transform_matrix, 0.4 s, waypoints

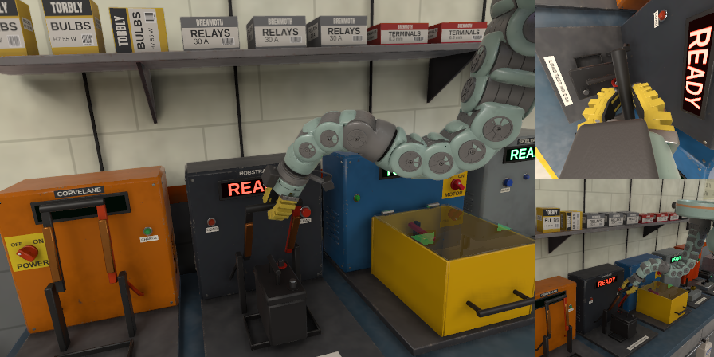R 489 361 319, 46 34 -82, 87 3 50, 17. Camera -189 500 562, 95 -18 -24, -20 -98 -6
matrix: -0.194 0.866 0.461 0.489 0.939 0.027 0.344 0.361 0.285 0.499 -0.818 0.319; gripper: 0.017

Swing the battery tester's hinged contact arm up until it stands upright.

matrix: -0.174 0.900 0.399 0.564 0.942 0.034 0.334 0.364 0.287 0.434 -0.854 0.341; gripper: 0.000
